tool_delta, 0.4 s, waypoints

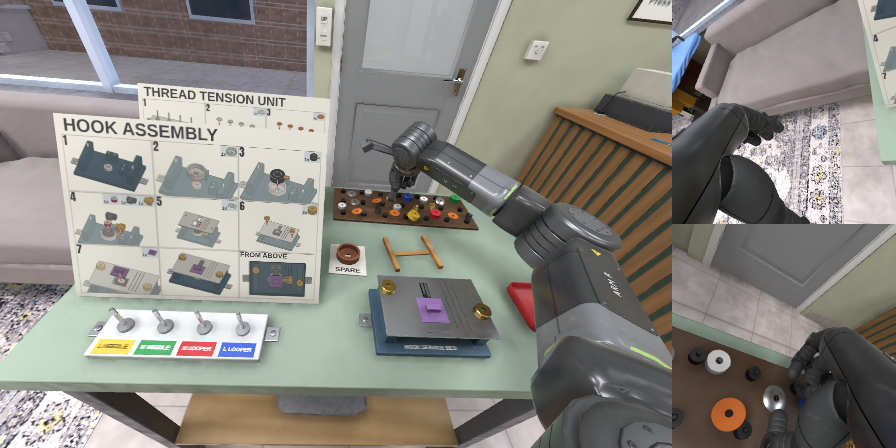R 195 393 612, 0 100 0, 28 0 96, 19, tips 17 23 106, 17 71 107, 6 44 74, -10 40 66, -22 39 60. L -490 104 36, 0 100 0, 48 0 -88, 96, tips 15 12 123, 21 -106 124, 4 -106 125, -13 -107 122, -28 -104 102. Base. Head -29 32. Camera 416, 5 64 76, 100 -8 0

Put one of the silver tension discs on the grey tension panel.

R501500523500501500501t500499500i500501500m500500500r500500501l500500500 L500500500 B500500500 E500500
